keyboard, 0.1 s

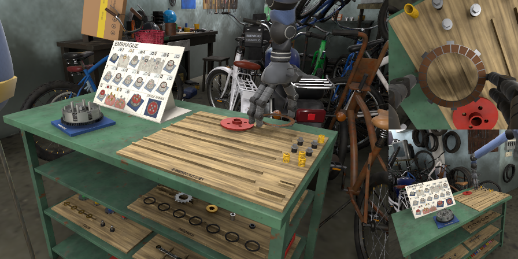R 261 328 943, -1 100 0, -88 0 -47, 129, tips 0 -77 178, 15 71 180, -15 78 178. Base. Camera 403, 0 37 93, 100 0 0

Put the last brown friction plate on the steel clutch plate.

> a7 r9 w2 x15
